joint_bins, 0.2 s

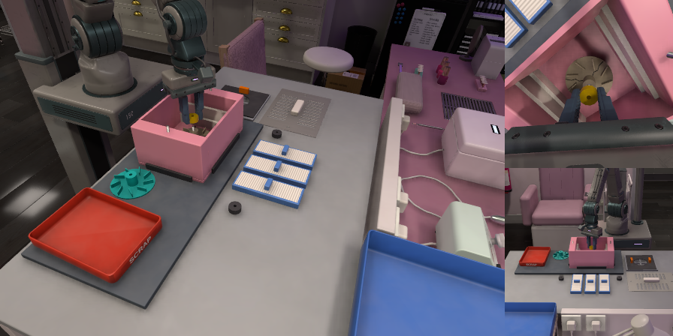R joints 26 16 4 118 -1 46 -169, 445 -158 963, -1 0 -100, -53 -85 0, 25. Torso joints 498. Base. Camera 803 -760 1399, -24 72 -65, 94 35 5

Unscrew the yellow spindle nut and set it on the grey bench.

128 116 128 117 130 151 134 1 128 128 128 128
